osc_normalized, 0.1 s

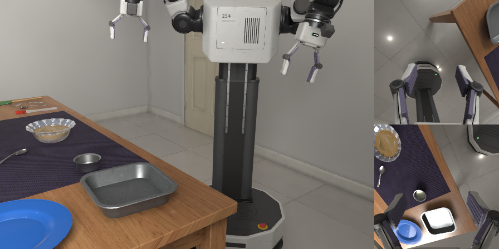R 491 -386 391, -11 -15 -98, -34 94 -10, 96. L 704 145 321, 10 -25 -96, 10 -96 26, 65. Camera 1688 -39 474, -95 -11 -30, -12 99 1

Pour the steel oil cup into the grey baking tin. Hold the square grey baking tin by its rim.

[0.100, -0.024, 0.028, -0.044, 0.040, 0.106, -1.00, 0.027, -0.112, 0.022, -0.086, -0.023, 0.038, -0.17]
